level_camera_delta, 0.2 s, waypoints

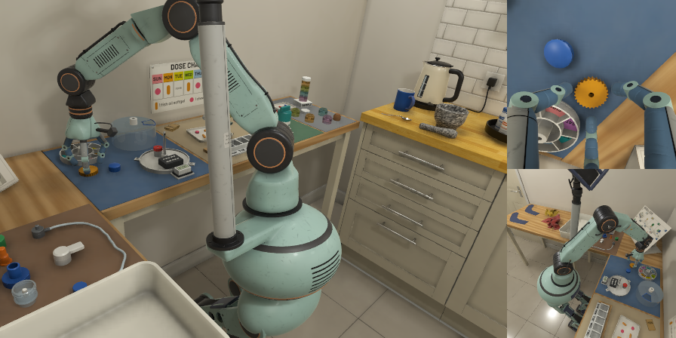R -442 551 989, 0 100 0, -64 0 -77, 62, tips 0 -39 147, 34 20 146, -34 19 147. Base. Camera 582, 4 47 88, 100 -10 0

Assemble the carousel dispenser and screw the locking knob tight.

R502516500500500500485t500508500i494497500m508496500 B500500500
